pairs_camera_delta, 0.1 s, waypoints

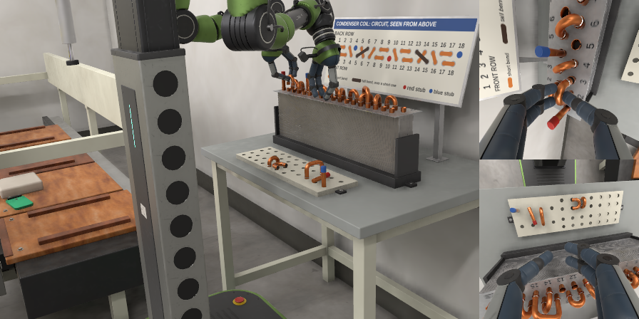R 238 -191 1476, -1 89 45, -47 -40 78, 17, tips 0 -18 146, 12 17 147, -12 17 146. L 175 -297 1807, 54 69 48, -70 69 -19, 7, tips 0 12 145, 12 -11 146, -12 -12 146. Base. Camera 522, -7 -95 -29

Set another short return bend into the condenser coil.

R: position x=-1 y=+0 z=+0 thumb thumb_x=+0 thumb_y=+0 thumb_z=+0 index index_x=+0 index_y=+0 index_z=+0 middle middle_x=+0 middle_y=+1 middle_z=+1 | L: position x=+1 y=+7 z=+5 rotation rx=+0.1 ry=+0.0 rz=+0.0 grip=-7 thumb thumb_x=+0 thumb_y=-9 thumb_z=-4 index index_x=+0 index_y=+7 index_z=-3 middle middle_x=+0 middle_y=+6 middle_z=-3 | base forward=+0 left=+0 turn_left=+0.0
